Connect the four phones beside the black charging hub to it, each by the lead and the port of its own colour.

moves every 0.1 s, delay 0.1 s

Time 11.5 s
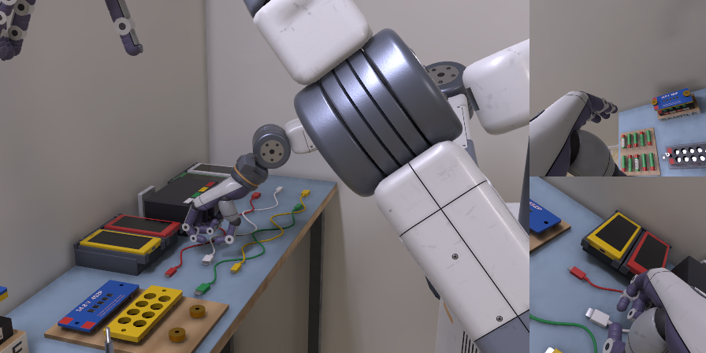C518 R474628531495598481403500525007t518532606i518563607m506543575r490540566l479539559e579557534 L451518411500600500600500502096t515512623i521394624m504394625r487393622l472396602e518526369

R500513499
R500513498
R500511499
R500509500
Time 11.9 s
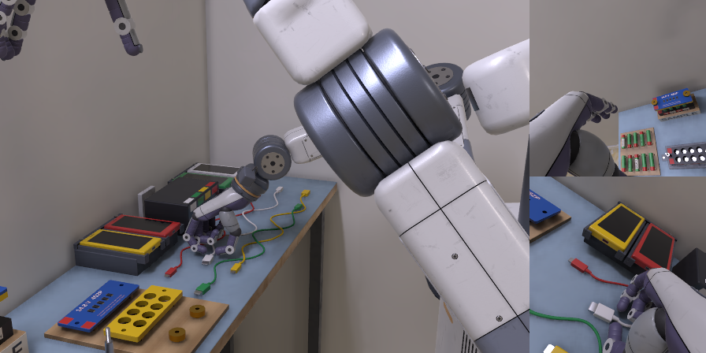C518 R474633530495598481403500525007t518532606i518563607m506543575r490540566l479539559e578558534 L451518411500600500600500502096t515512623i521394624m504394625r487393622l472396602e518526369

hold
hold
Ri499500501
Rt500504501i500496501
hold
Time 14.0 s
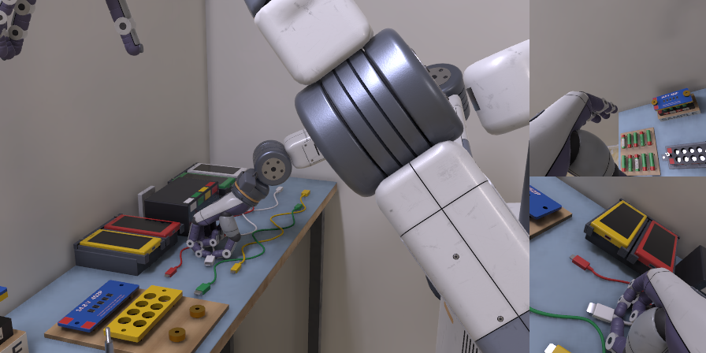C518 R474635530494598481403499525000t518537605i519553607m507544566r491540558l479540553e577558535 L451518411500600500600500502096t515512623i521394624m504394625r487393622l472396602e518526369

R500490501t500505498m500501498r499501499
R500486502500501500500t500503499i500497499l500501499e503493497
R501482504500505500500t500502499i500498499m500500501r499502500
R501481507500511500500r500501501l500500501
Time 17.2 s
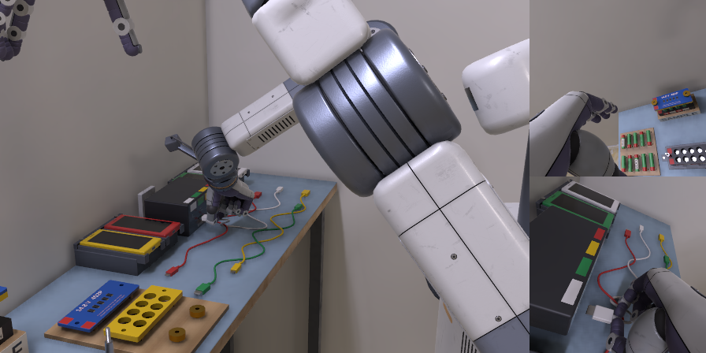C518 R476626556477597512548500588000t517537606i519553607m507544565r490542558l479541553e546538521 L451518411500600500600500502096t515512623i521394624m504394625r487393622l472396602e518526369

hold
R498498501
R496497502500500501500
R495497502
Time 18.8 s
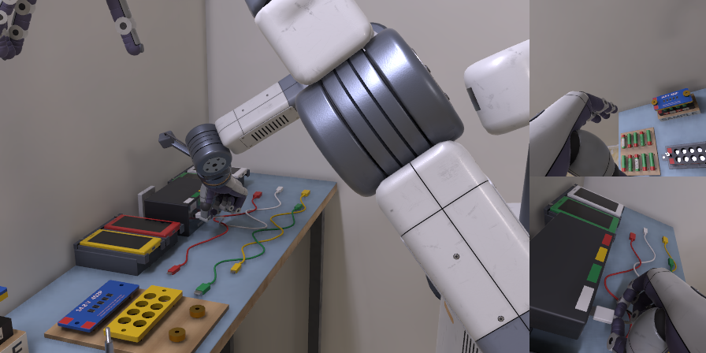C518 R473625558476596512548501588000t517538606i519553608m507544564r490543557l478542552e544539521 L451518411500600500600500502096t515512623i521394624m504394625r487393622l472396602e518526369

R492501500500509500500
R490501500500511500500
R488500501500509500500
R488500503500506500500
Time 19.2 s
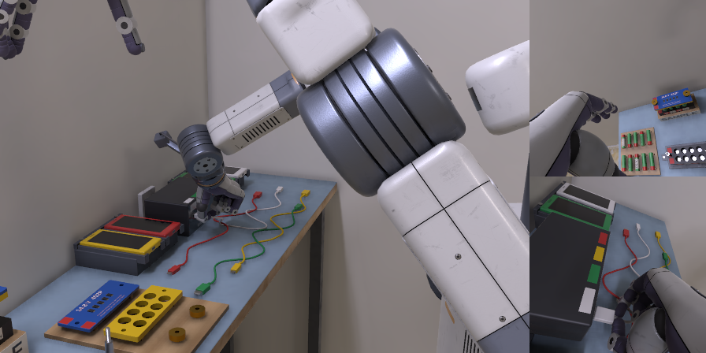C518 R472625557478597514557501582000t516538606i519553608m507545563r490543556l478542551e540540520 L452518411500600500600500502096t515512623i521394624m504394625r487393622l472396602e518526369

R490500504
R491500503500501501500
hold
hold
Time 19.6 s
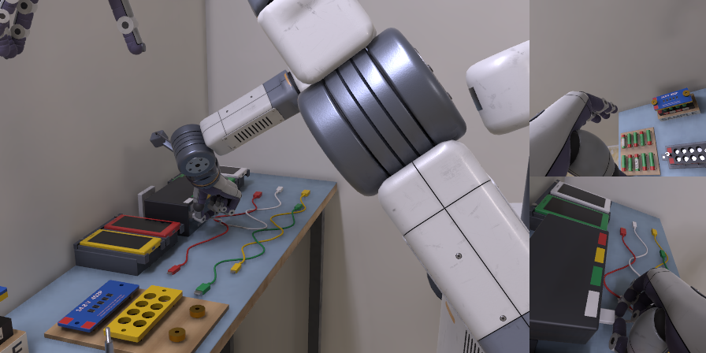C518 R471625558479597515561501579000t515539606i519554608m507545563r490543556l478542551e537541520 L452518411500600500600500502096t515512623i521394624m504394625r487393622l472396602e518526369

hold
R497499501
R501500500
R502500500t503503498i501496497m500500502r500499502l500500501
Rt503497500i500503499m500498507r500499504l501498503
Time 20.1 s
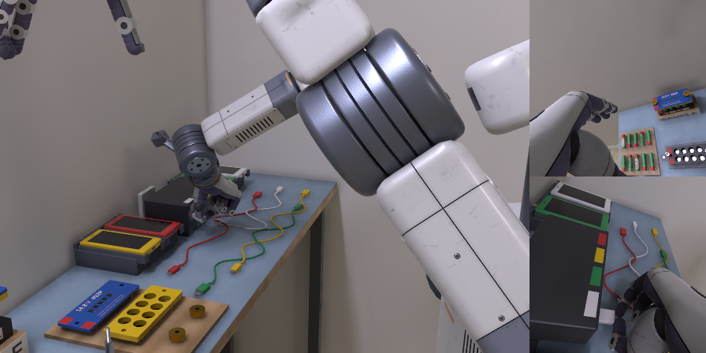C518 R471625558478596515560501580000t515539606i519554608m507545563r490543556l478542551e538540520 L451518411500600500600500502096t515512623i521394624m504394625r487393622l472396602e518526369

Rt502493502i499508500m500499507r500497507l501498507
Rt502493502i499509500m499499508r500498507
Rt502493502i499506501r500499505
Rt502495500l500500502
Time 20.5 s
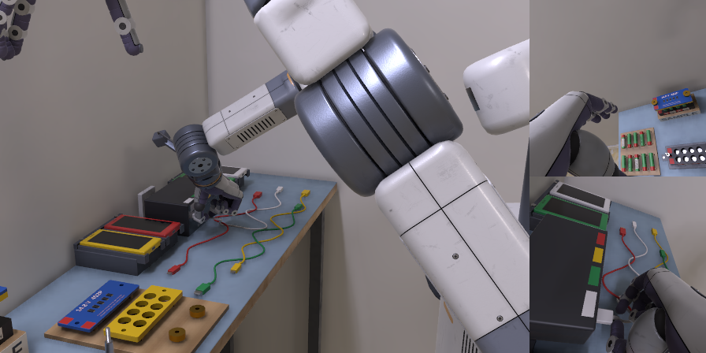C518 R471625558478596515560501580003t516534607i518561607m506544570r490540563l479539557e539540520 L451518411500600500600500502096t515512623i521394624m504394625r487393622l472396602e518526369

Rm500500502r500500502
R499499500t503497500
R501494499t500501500
R502488498
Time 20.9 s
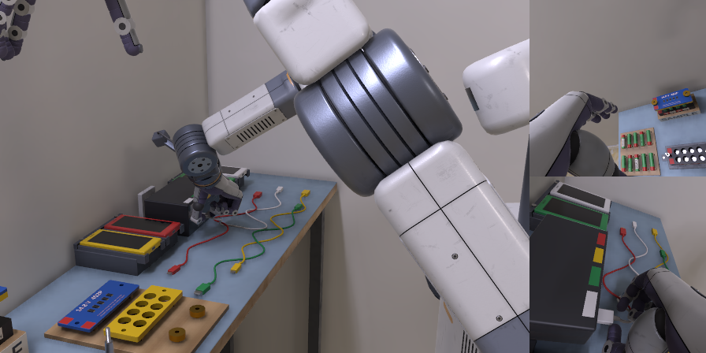C518 R471625558478596515560501580009t518529607i518563608m506543574r490540566l479539559e539540520 L451518411500600500600500502096t515512623i521394624m504394625r487393622l472396602e518526369

R505483492500495500500t499502500i500499500e515494501
R507482485500490499500e524496506
R506486480500484499500e527497507
R504493478500481499500
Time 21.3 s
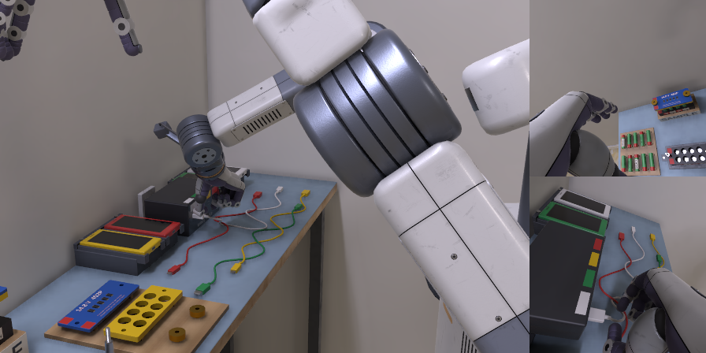C518 R473619555478596514555501583007t518531607i518563608m506543574r490540566l479539559e544538520 L451518411500600500600500502096t515512623i521394624m504394625r487393622l472396602e518526369

R503498477501480499500
R503500477501480499500
R502500478500480499500
R502500478500480499500
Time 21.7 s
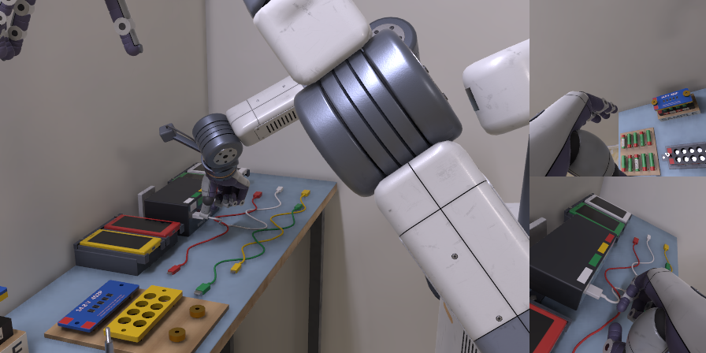C518 R474618546476597509531499595007t518531607i518562608m506543574r490540566l479539559e553537521 L451518411500600500600500502096t515512623i521394624m504394625r487393622l472396602e518526369

R502500477500480499500
R502500477500480499500
R502500478500480499500e517499502
R502500478500480499500e516499501
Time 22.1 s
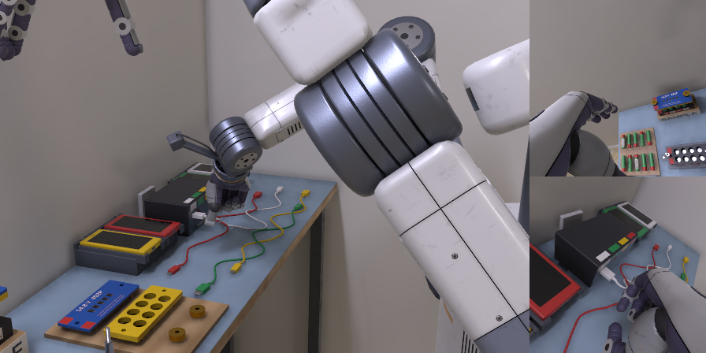C518 R474618537476597502504499600007t518531607i518562608m506543574r490540566l479539559e559537522 L451518411500600500600500502096t515512623i521394624m504394625r487393622l472396602e518526369

R502500478500480499500
R502500478500480499500
R502500478500480500500
R502500478500480500500
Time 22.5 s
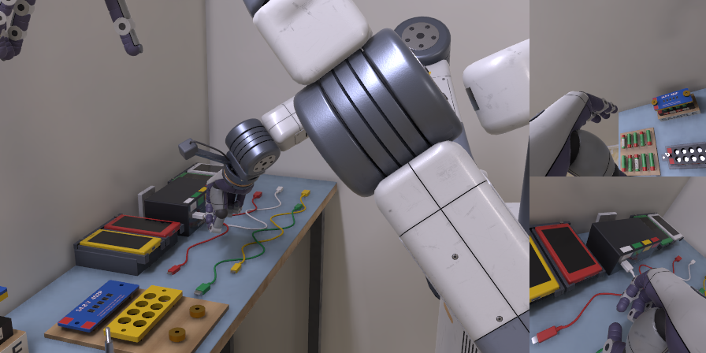C518 R475618528477597496477499597007t518531607i518562608m506543574r490540566l479539559e566537523 L451518411500600500600500502096t515512623i521394624m504394625r487393622l472396602e518526369

R502500477500480499500
R502500477500480499500
R502501478500480499500e510502501
R501502478500480499500
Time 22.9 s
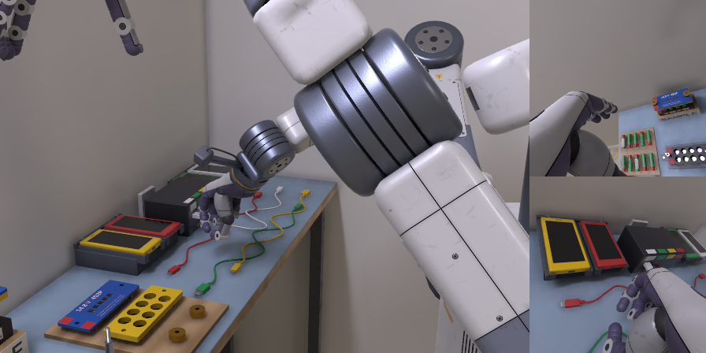C518 R475618518480598490451499587007t518531607i518562608m506543574r490540566l479539559e571539524 L451518411500600500600500502096t515512623i521394624m504394625r487393622l472396602e518526369

R501502478500480499500
R501504478500480499500
R501508480500480499500
R500513482500480499500
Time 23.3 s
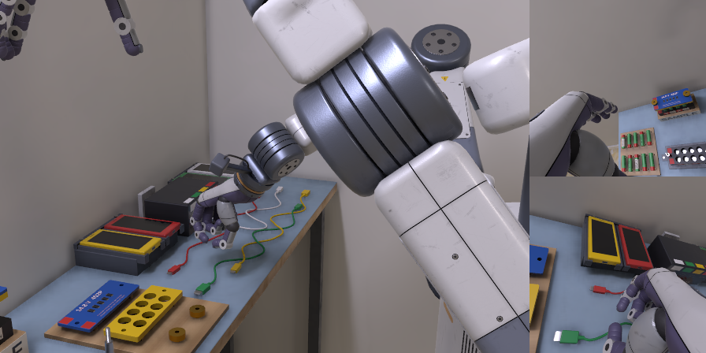C518 R476619509485598486429499571007t518531607i518562608m506543574r490540566l479539559e574541525 L451518411500600500600500502096t515512623i521394624m504394625r487393622l472396602e518526368

R499520486500481500500
R498525491500484500500
R498518496500490500500
R499508499
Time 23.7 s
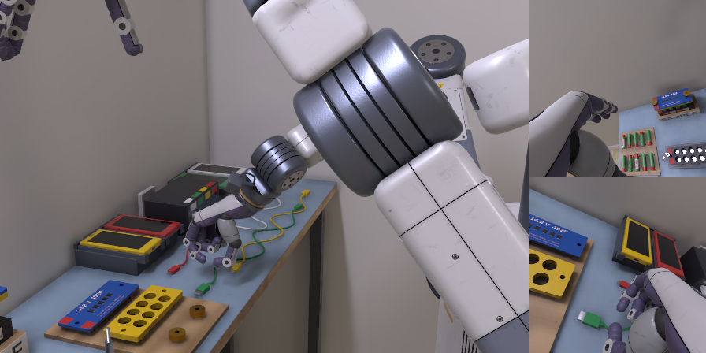C518 R476626503490598483414500550007t518531607i518562608m506543574r490540566l479539559e573546529 L451518411500600500600500502096t515512623i521394624m504394625r487393622l472396602e518526368

hold
hold
hold
R499506499500499500500
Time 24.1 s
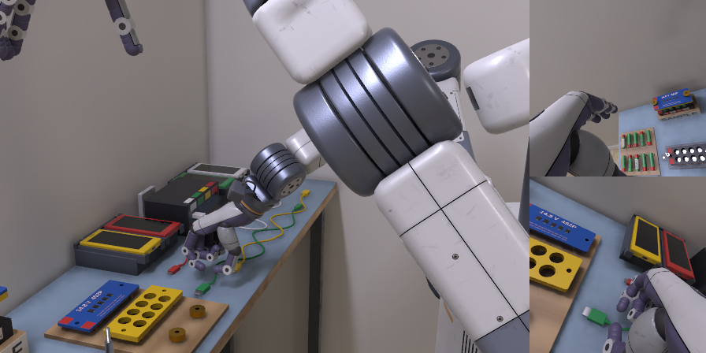C518 R475628503490598482412500547007t518531607i518562608m506543574r490540566l479539559e572547530 L451518411500600500600500502096t515512623i521394624m504394625r487393622l472396602e518526368

R499511498
R499514498500499499500
R499513498e493507504
R500512499e494506503
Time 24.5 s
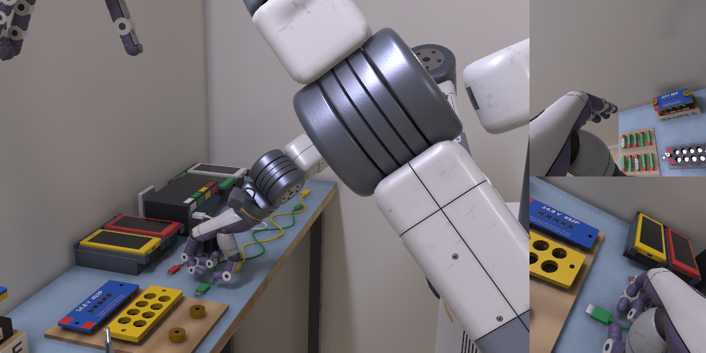C518 R475631502491598482411500546007t518531607i518562608m506543574r490540566l479539559e571549531 L451518411500600500600500502096t515512623i521394624m504394625r487393622l472396602e518526368

R500510499
R500507500
hold
hold
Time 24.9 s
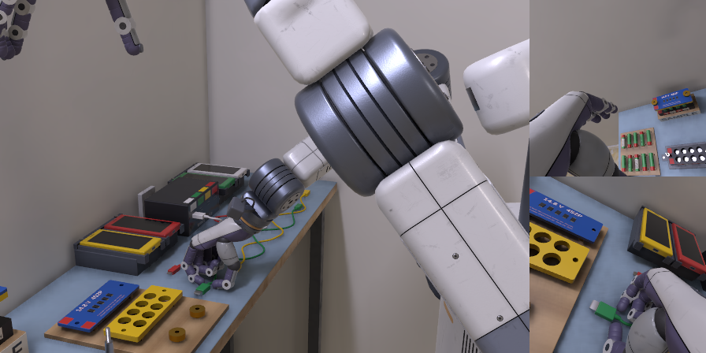C518 R475634502491598482411500546007t517531606i518562608m506543574r490540566l479539559e569551532 L451518411500600500600500502096t515512623i521394624m504394625r487393622l472396602e518526369

Rt500504500i500495500
hold
hold
Rt500502501i501496501
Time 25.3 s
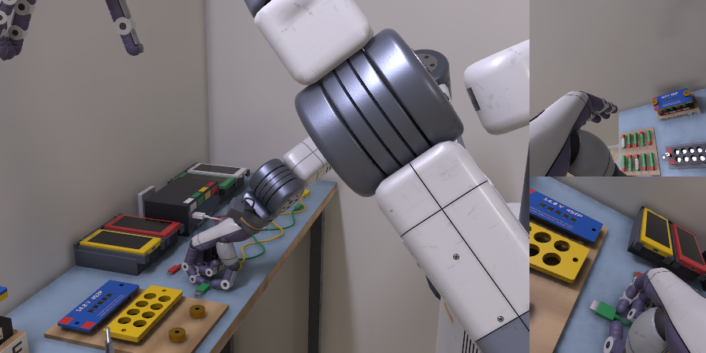C518 R475634502491598483411500546002t518534606i518559607m506543574r490540566l479539559e569551532 L451518411500600500600500502096t515512623i521394624m504394625r487393622l472396602e518526369

Rt500502501i501496501
Ri501496501
Rt500500499i500499499
Rt500503498i500497498m500500498r500500498l500500499
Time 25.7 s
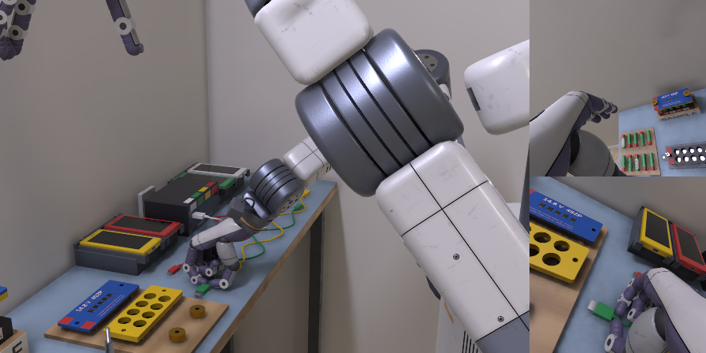C518 R475634502491598483411500546000t518536606i519555608m506544574r490540566l479539559e569551532 L451518411500600500600500502096t515512623i521394624m504394625r487393622l472396602e518526369

Rt500506497i500494497m500500497r500500497l500500497
Ri501494498m500500497l501500497
R501502500m500500497r500500497
Ri501495498m500500497r500500497l501501498
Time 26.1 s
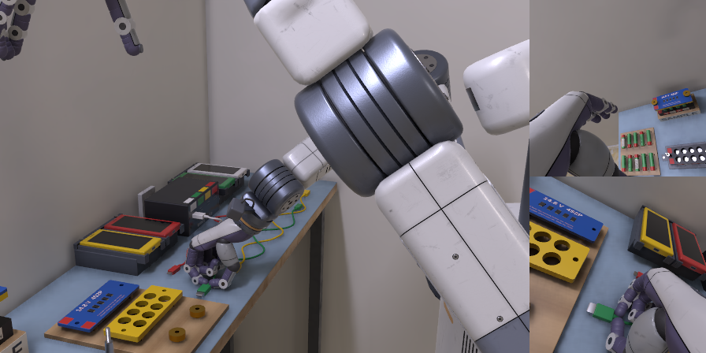C518 R475635502491598483411500546000t518537605i519553606m506544571r490540563l479539557e569552532 L451518411500600500600500502096t515512623i521394624m504394625r487393622l472396602e518526369

Rt501505498m500500497l500500498
Rm500500497r500500497l500500498
Rm500500497l500500498
Rm500500497r500501497l500501498
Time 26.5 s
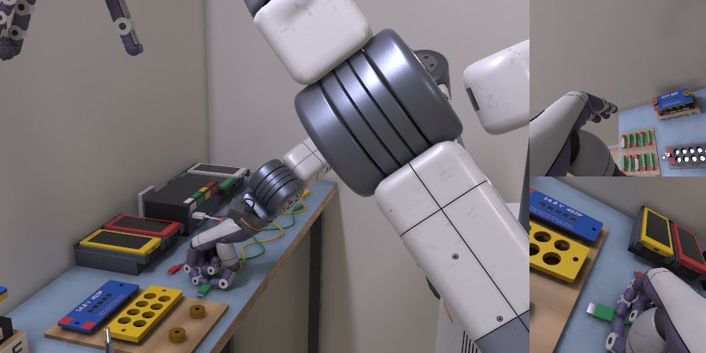C518 R475635502491598483411500546000t518538605i519553606m506544567r490540560l479540554e569552532 L451518411500600500600500502096t515512623i521394624m504394625r487393622l472396602e518526369

R500500500
R500496500m500500497l500501498
R500491501t501506498m500501498r499501498
R500487501t501505498m500501498l500501499
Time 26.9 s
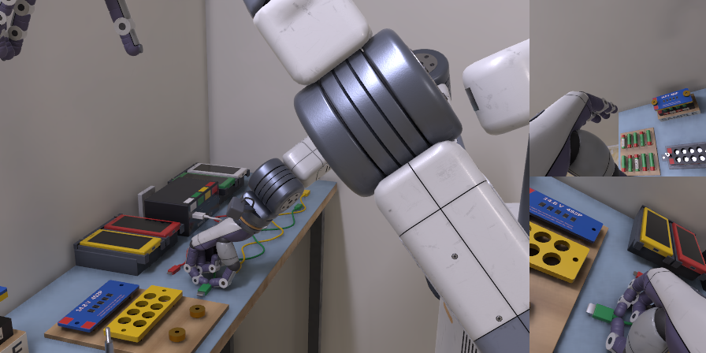C518 R475634502491598482411501546000t518537605i519553607m506544564r491541558l479541552e569551532 L451518411500600500600500502096t515512623i521394624m504394625r487393622l472396602e518526369

R501481503500503500500t500503499i500497499r499501499
R502472506500508501500t500502499i500498499m500500501r500501500
R504467510500513501500m500500502r500501501l500499501e514478485
R505470514500517501500r500500502e513479485
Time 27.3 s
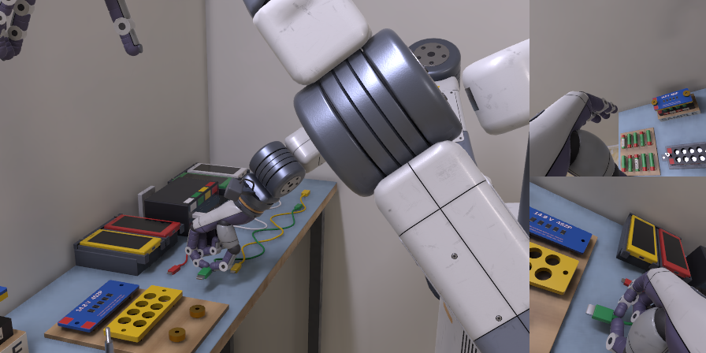C518 R475625504489598483415500552000t517537606i519553607m506545563r490542556l478542551e572546529 L451518411500600500600500502096t515512623i521394624m504394625r487393622l472396602e518526369

R505478520499520500500m500500502l501499502e509484487
R504487526499521500500
R504494530500520500500
R504498531500520501500
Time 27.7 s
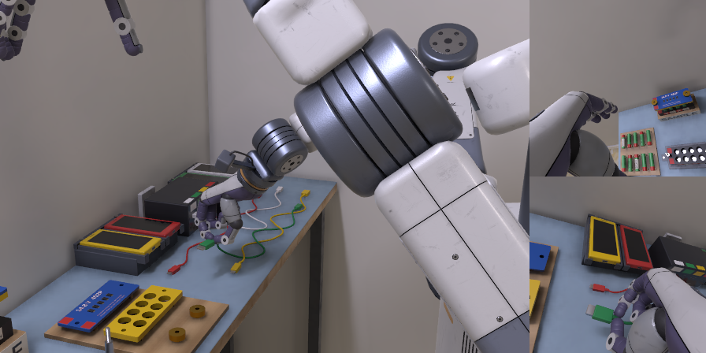C518 R477617512485598486431500573000t517537606i519553607m506544565r490542558l479541553e576540524 L451518411500600500600500502096t515512623i521394624m504394625r487393622l472396602e518526369

R505499531500520501500
R505499531500520501500
R504500531500520500500
R504500531500521500500e492494496
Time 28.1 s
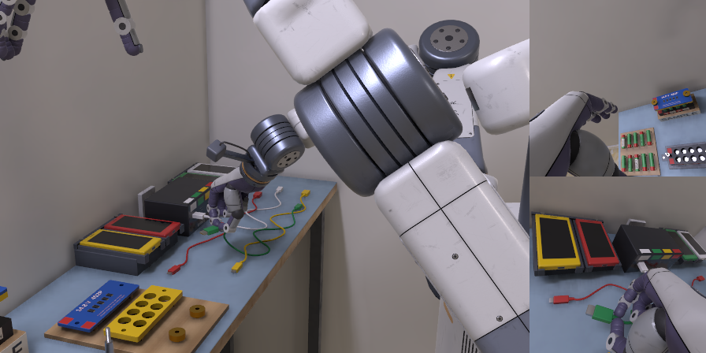C518 R479617525480597490454499589000t517537606i519553607m506544565r490542559l479541553e577538523 L451518411500600500600500502096t515512623i521394624m504394625r487393622l472396602e518526369

R504500530500521501500e491494496
R504500530500521501500
R504500531500520501500
R504500531500520500500
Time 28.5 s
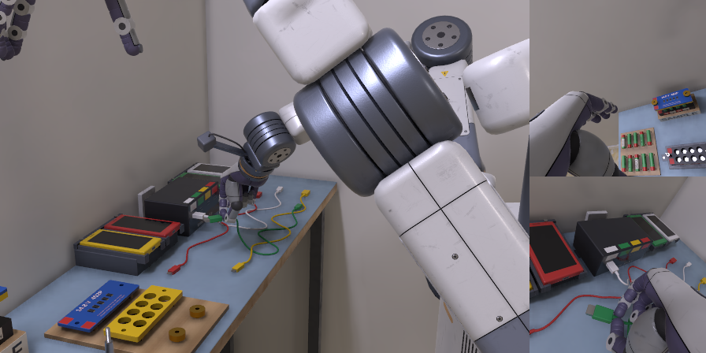C518 R481617537477597496481500598000t517537606i519553607m506544566r490542559l479541553e574536522 L451518411500600500600500502096t515512623i521394624m504394625r487393622l472396602e518526369

R504501531500520500500
R504501530500521500500
R503501530500521501500
R503501531500520501500e484501501
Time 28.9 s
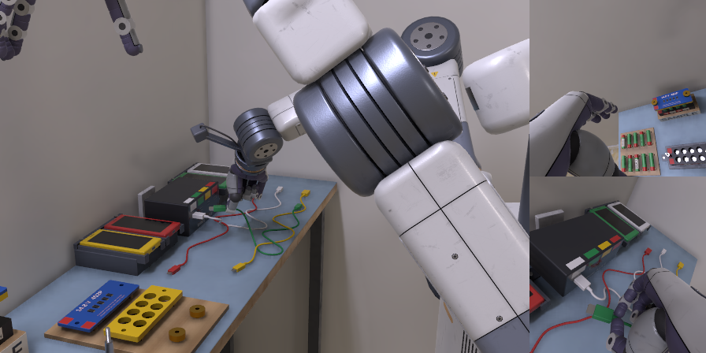C518 R483617549476597502508500600000t517537606i519553607m506544566r490542559l479541553e570537522 L451518411500600500600500502096t515512623i521394624m504394625r487393622l472396602e518526368

R501504530500520501500e481503502
R498508529500520500500e477506504
R493515524500520500500e471511506
R486523517500518501500e465515507
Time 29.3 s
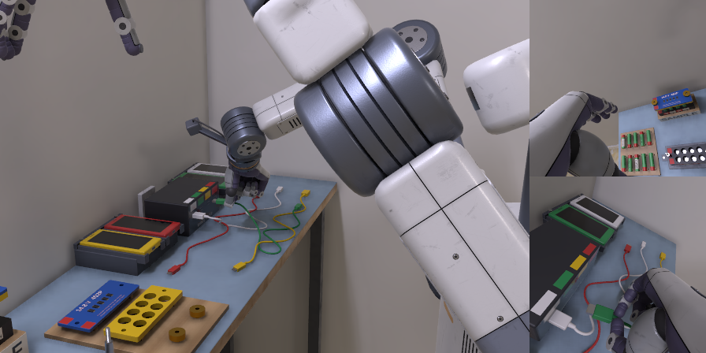C518 R483619561477597508535501594000t517537606i519553607m506544566r490542559l479541553e563538524 L451518411500600500600500502096t515512623i521394624m504394625r487393622l472396602e518526368

R486523509500513501500
R492513504501507500500
hold
hold
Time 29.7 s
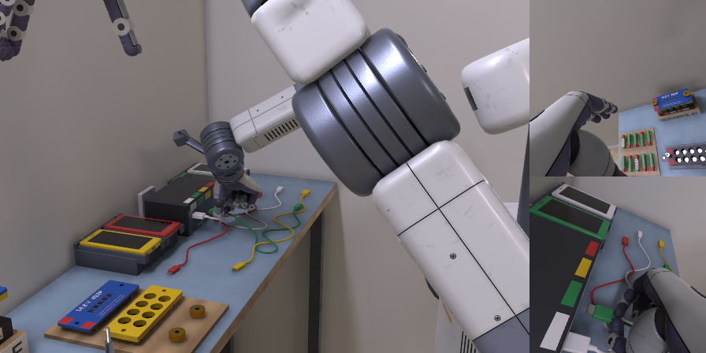C518 R479626565478597512549500587000t517537606i519553607m506544566r490542559l479541553e552543526 L451518411500600500600500502096t515512623i521394624m504394625r487393622l472396602e518526369

hold
hold
hold
R497499500502497500500
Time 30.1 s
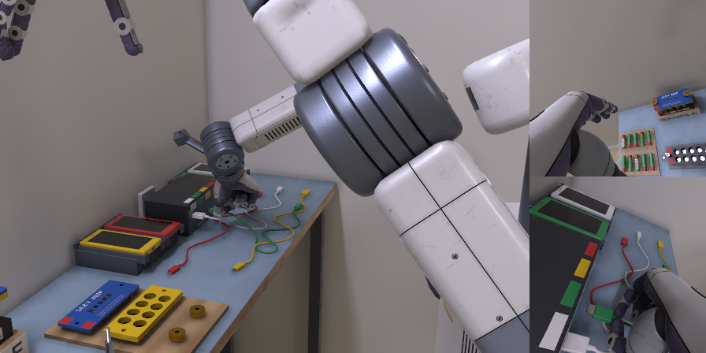C518 R480626565478597512549500587000t517537606i519553607m506544566r490542559l479541553e551543526 L451518411500600500600500502096t515512623i521394624m504394625r487393622l472396602e518526369

R495498500504494500500
R494498500
R495499501
R495500502
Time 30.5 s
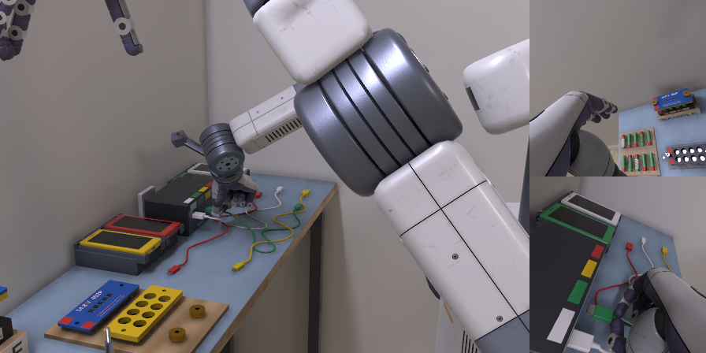C518 R478625565478596515545497589000t517537606i519553607m506544566r490542559l479541553e551543526 L451518411500600500600500502096t515512623i521394624m504394625r487393622l472396602e518526369

R495500502
R494500502
R494500502
R494500501t501503499i501497499
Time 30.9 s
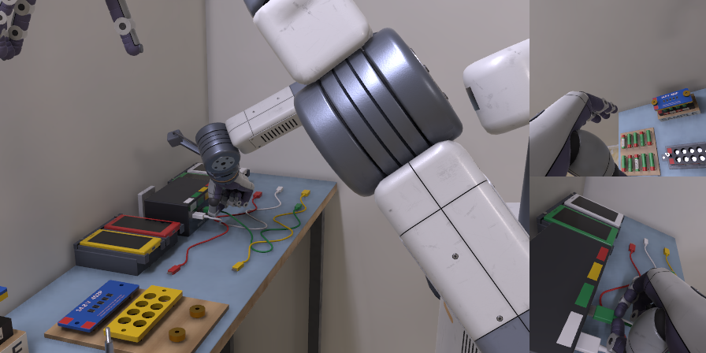C518 R476625566478596514545497589000t517537606i519553607m506544566r490542559l479541553e549543526 L451518411500600500600500502096t515512623i521394624m504394625r487393622l472396602e518526369

R496500501500499500500i501496499
Rt502504498i501495498m500500499r500501499l500501499
Rt502505498i501494497m500500498r500501498
Rt502506498i501494497l500501498
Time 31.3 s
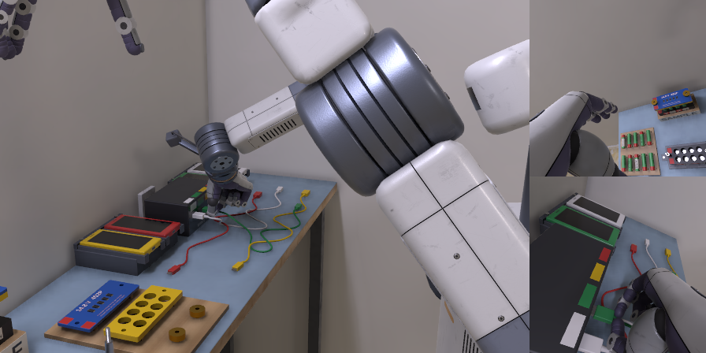C518 R475625566478596514544497590000t517537606i519553608m506544565r490542558l478541553e549544526 L451518411500600500600500502096t515512623i521394624m504394625r487393622l472396602e518526369

Rt502507497i501493496
Rm500501499r500500499
R496500500
R494500500500502500500
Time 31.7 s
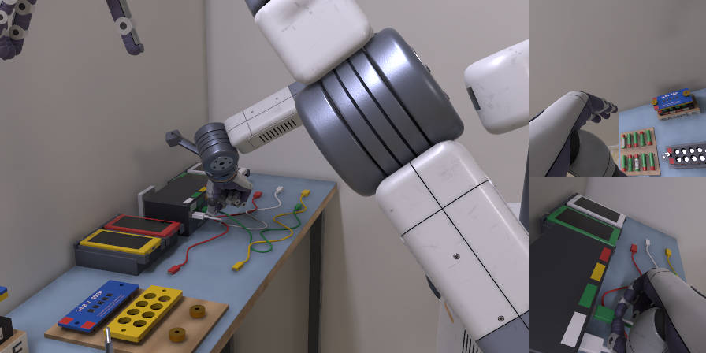C518 R475625566478596514544497590000t516538606i519553608m506545563r490543556l478542551e549544526 L451518411500600500600500502096t515512623i521394624m504394625r487393622l472396602e518526369

R491500501500503500500
R489500502
R488500502
R490501502
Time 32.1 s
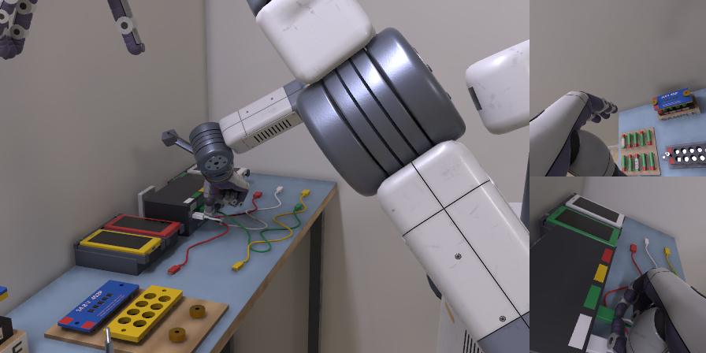C518 R474625566479597515547497588000t516538606i519553608m506545563r490543556l478542551e546544526 L452518411500600500600500502096t515512623i521394624m504394625r487393622l472396602e518526369

R490500502500500501500
hold
hold
R496500501
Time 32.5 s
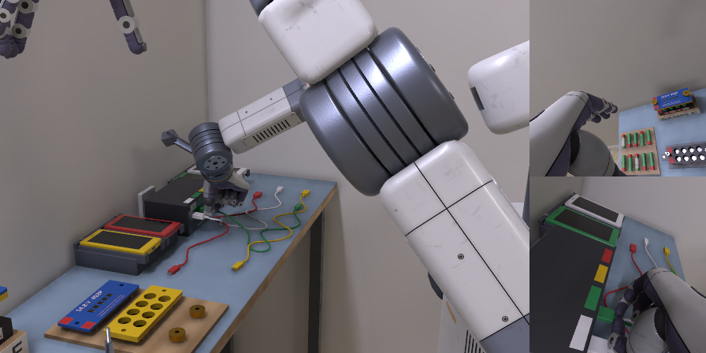C518 R474625567479597515548497588000t516539606i519554608m506545563r490543556l478542551e546545526 L452518411500600500600500502096t515512623i521394624m504394625r487393622l472396602e518526369

R500500500t502506497
R501500499t502503498i501496498m500500502r500500502l500499501
Rt502497500i500503499m500498506r500497504l500499503
Rt501493502i499508500m500499507r500497507l501497506
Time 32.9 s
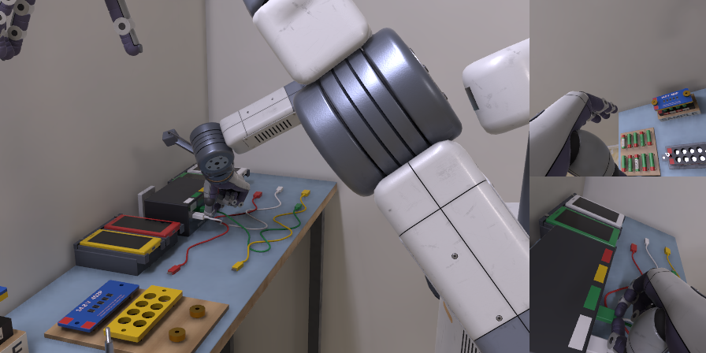C518 R474625566478596515547497588000t517538606i519554608m506545564r490542557l478541552e547544526 L451518411500600500600500502096t515512623i521394624m504394625r487393622l472396602e518526369

Rt501492502i499509500m500499504r500499507l501498507
Rt501493502m500500502r500500505
Rt501494500m500500502r500500502
Ri499500500m500500505r500500501
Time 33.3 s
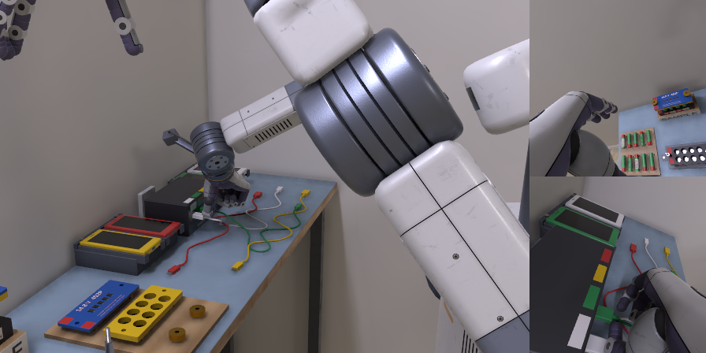C518 R474625566478596515547497588006t517532607i518563608m506544570r490540565l479539559e547544526 L451518411500600500600500502096t515512623i521394624m504394625r487393622l472396602e518526369

Ri500499500
R500496500m500500502
R502489502500501500500t500493501i499504500
R509483510501506500500t500495500i499505500
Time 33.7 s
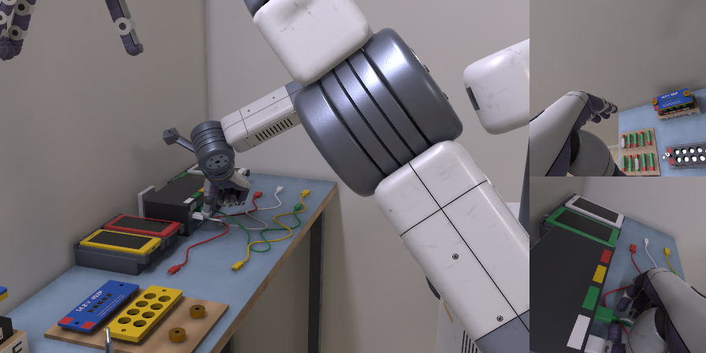C518 R474624566478596515547497588009t518529606i518562608m506544574r490540566l479539559e548544526 L451518411500600500600500502096t515512623i521394624m504394625r487393622l472396602e518526369

R515481519501511500500t499498500
R518487527501515501500t500501500
R518494531500518501500e498503501
R517500534500520501500t500501500e493506502
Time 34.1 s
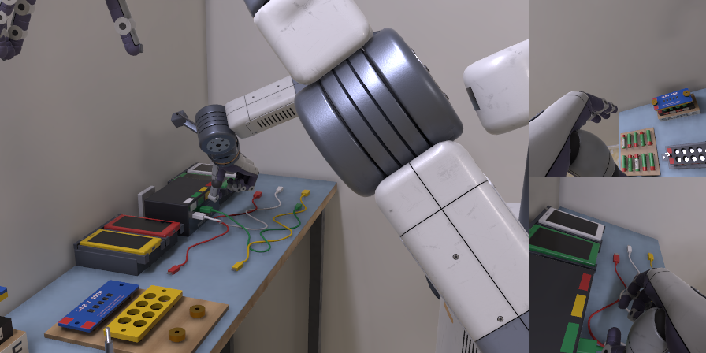C518 R480618574479596519560497580015t517526606i517567608m506544574r490540566l479539559e550543526 L451518411500600500600500502096t515512623i521394624m504394625r487393622l472396602e518526369

R516500534501520501500
R516501534501520501500
R516500533501519502500
R516501534501519502500
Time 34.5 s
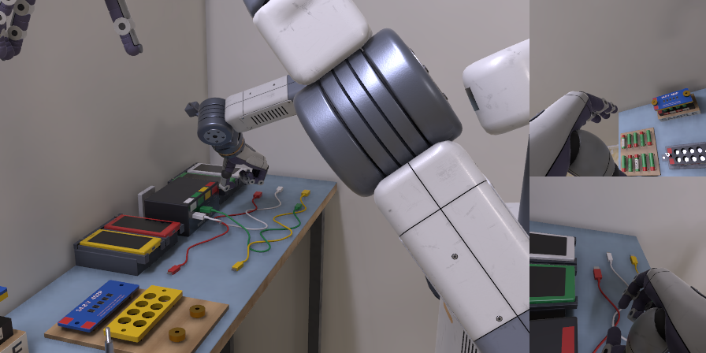C518 R487618587484596524579498561014t517526606i517567608m506544574r490540566l479539559e547546527 L451518411500600500600500502096t515512623i521394624m504394625r487393622l472396602e518526369

R516502534501520501500
R515506533501520501500
R513511532501519501500
R507522527501518501500
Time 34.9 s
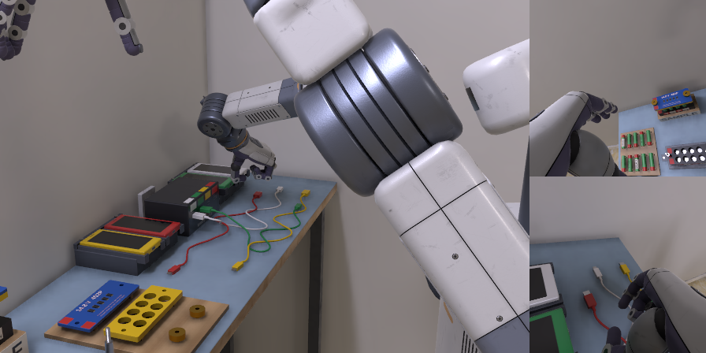C518 R494619601489595529593499537014t517526606i517567608m506544574r490540566l479539559e542553530 L451518411500600500600500502096t515512623i521394624m504394625r487393622l472396602e518526369

R502529521501516501500
R500523512501510501500
hold
hold
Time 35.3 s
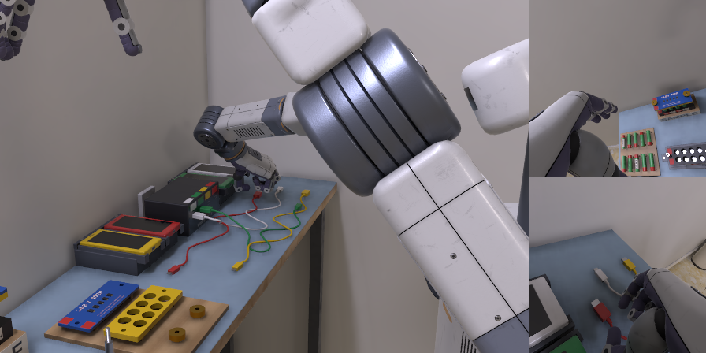C518 R495628608493595531598500520014t517526606i517567608m506544574r490540566l479539559e532565531 L451518412500600500600500502096t515512623i521394624m504394625r487393622l472396602e518526369

R501499499
hold
R500504501500501499500
R501508501500502499500
